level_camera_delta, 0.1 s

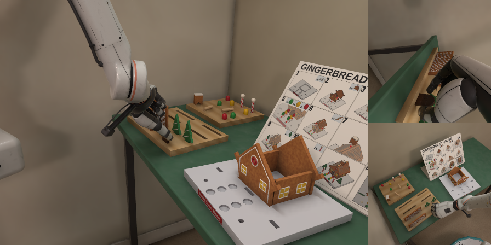R -56 347 787, 57 74 36, -54 0 84, 20, tips 21 38 177, 22 96 178, 9 62 105, -14 57 93, -30 56 85. Base. Camera 1181, 1 37 93, 100 -3 0

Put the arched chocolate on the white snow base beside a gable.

R500500500500500500494t500504500i500495500m500500500r500500500l500501500 B500500500
